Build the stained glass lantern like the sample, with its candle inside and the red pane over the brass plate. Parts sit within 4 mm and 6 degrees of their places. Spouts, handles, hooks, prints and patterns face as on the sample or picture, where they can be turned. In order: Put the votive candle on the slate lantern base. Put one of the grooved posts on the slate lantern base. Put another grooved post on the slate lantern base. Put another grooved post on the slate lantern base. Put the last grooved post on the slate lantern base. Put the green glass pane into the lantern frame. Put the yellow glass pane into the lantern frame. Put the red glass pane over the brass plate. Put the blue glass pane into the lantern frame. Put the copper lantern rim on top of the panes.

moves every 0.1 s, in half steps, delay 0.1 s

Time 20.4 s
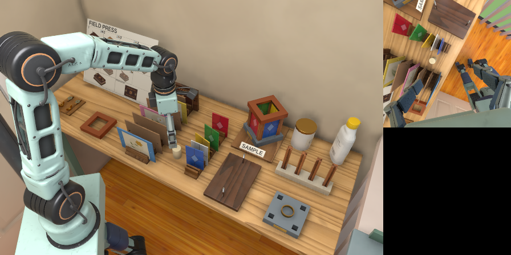C547 R474694424500600500517500401138e420583368

hold
R500510506500506500500
R501528519500514500460
R502552538500528500460
R504574556500542500460
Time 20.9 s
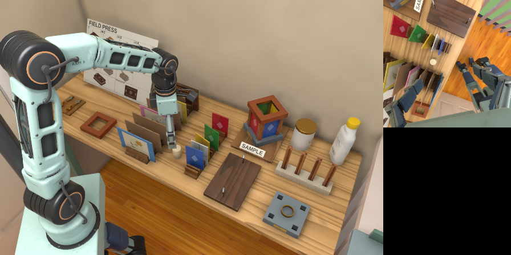C547 R474698427500600500509500400133e422584370

R504590567500552500460
R505598571500556500460
R503600559501554497460
R503598542501550497500
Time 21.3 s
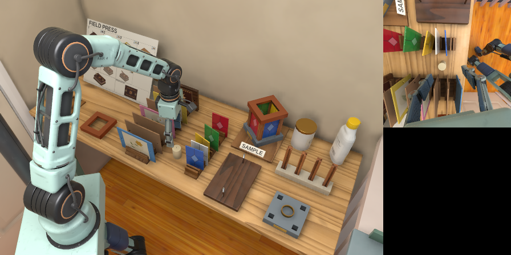C547 R475715440499600499476499403086e428592389

R501582525502540499500
R501558513502524499500
R501530502502512499500
R499510498502504499500
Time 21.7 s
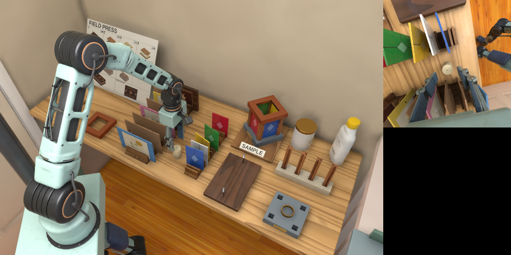C547 R475733446500600499448499414061e432601401

hold
hold
hold
R501512497
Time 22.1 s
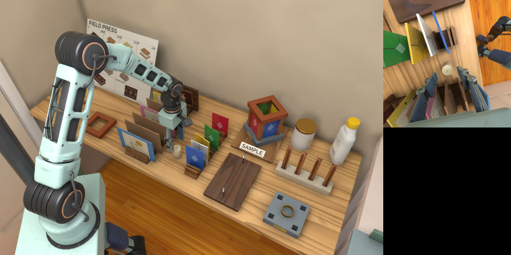C547 R475734446500600500447500415061e432602402

R501526497
R499536498
R500538500
R499538498
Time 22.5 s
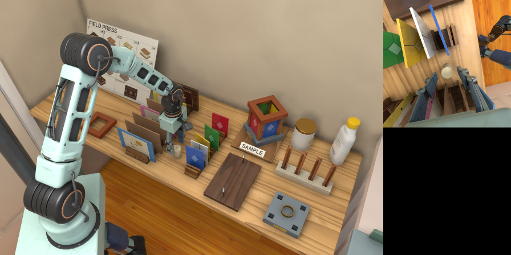C547 R475740446500600500448500415061e433604404

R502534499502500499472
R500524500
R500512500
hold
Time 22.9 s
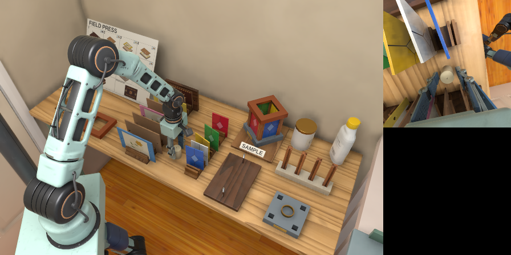C547 R476746446500600501447500415052e436607407

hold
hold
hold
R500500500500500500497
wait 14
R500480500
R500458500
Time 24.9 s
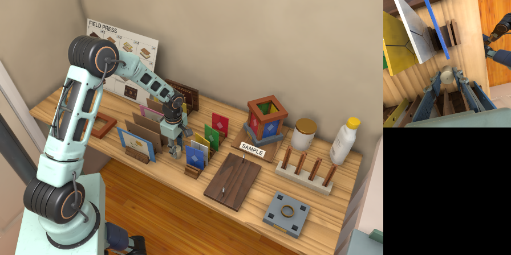C547 R476746446500600501447501415035e436608407

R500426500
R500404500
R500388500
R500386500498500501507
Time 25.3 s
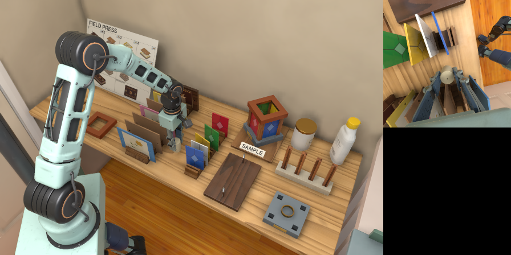C547 R476731446500600501448501415036e431600400

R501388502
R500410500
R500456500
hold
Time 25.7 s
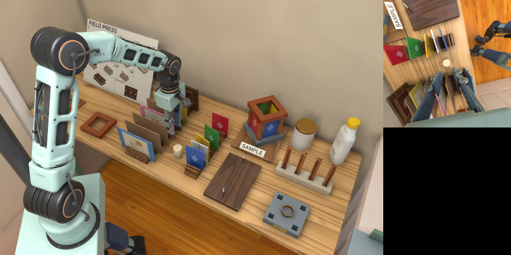C547 R475708446500600501448501415033e426592390

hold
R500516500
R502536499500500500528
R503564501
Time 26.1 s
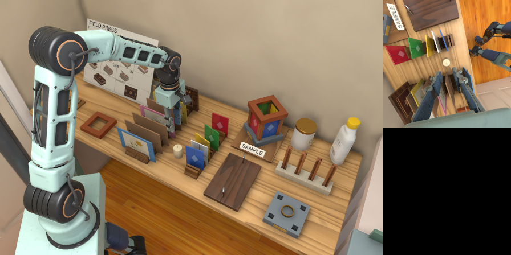C547 R476708446500600500448500415033e426592390

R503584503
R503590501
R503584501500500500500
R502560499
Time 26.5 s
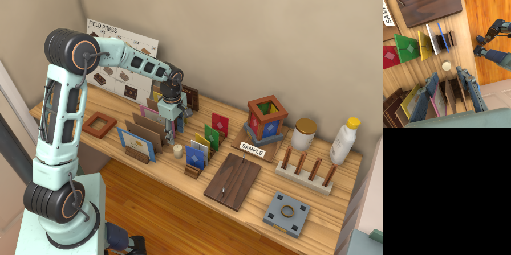C547 R476725446500600500448500415061e430598398

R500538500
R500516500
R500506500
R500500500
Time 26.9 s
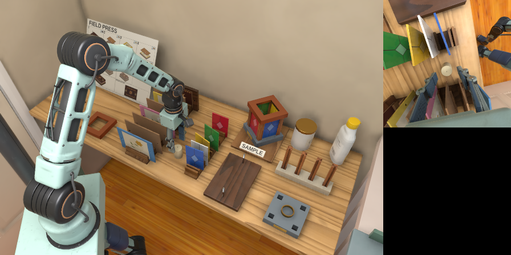C547 R476734446500600500447500415061e433602402

hold
hold
R500510500
R501524502
R501534502
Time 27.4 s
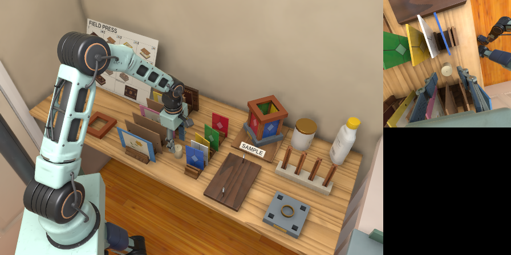C547 R476735446500600500447500415061e433602402

R501536502
R500536500
R500532500500500500469
R500522500
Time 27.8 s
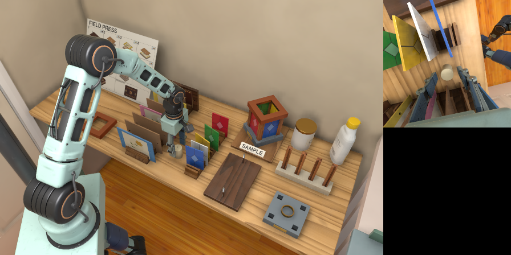C547 R477743446500600500447500415061e436606406

R500512500
hold
hold
hold
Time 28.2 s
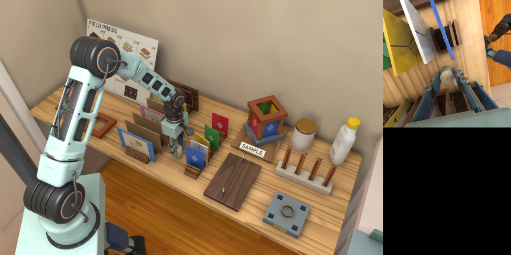C547 R477746446500600500447500415035e437608407

hold
R500498500500500500494
hold
R500500500
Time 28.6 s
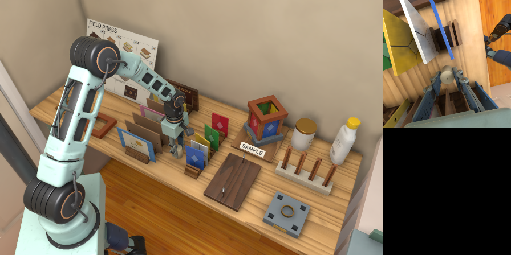C547 R477746446500600500447500415034e437608407

hold
R500498500
R500480500
R500458500
R500428500
R500404500500500500500
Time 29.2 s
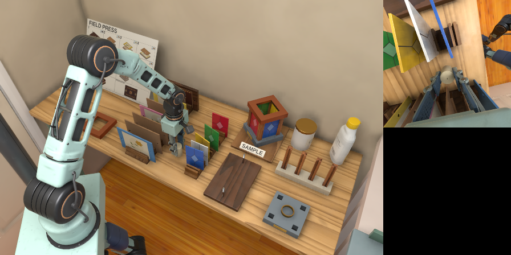C547 R477743446500600500447500415034e435606405

R500386500
R500382500
R500386500
R500400500
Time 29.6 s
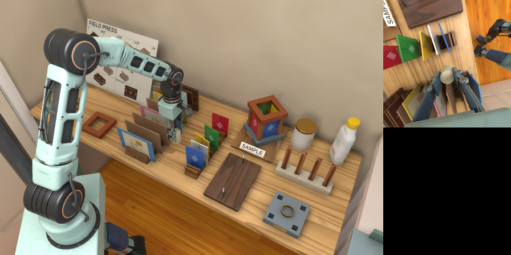C547 R476718446500600501448501415034e429595395

R501424502
R501452502
R500480500
hold
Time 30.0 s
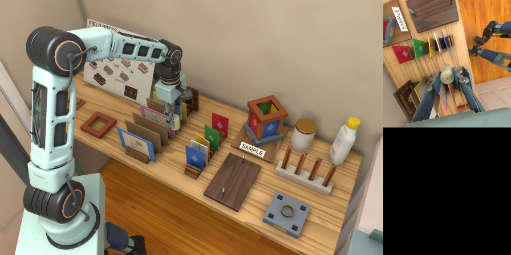C547 R476701446500600500448500415034e425591388

R500500500
hold
B501500500
B506497500
B517491500
B530485500
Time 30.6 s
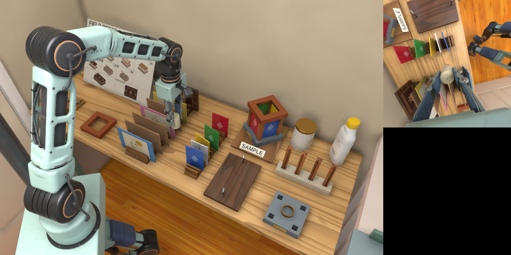C547 R477701446500600500448500415034e426591387

B541480500
B549476500
B554473500
B555472500
